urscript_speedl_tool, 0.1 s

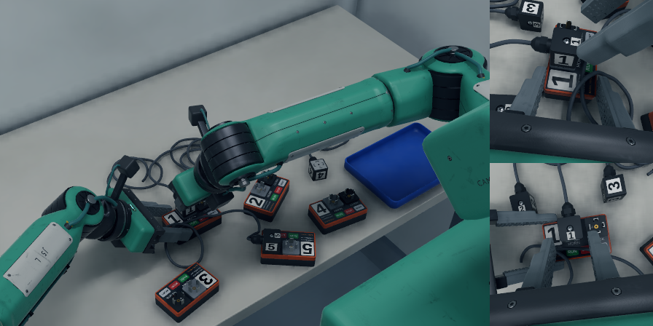R -57 880 844, -29 86 41, 80 -1 59, 36. L -90 931 833, 66 58 48, 59 0 -81, 54. Camera 959, 2 69 73, 100 -3 0

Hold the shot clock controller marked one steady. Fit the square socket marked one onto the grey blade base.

speedl(in_tool([0.003, -0.001, -0.150, 0.00, 0.00, 0.00]), a=5) # right
rq_move(79) # right
speedl(in_tool([0.008, 0.000, -0.006, 0.00, 0.00, 0.00]), a=5) # left
rq_move(152) # left
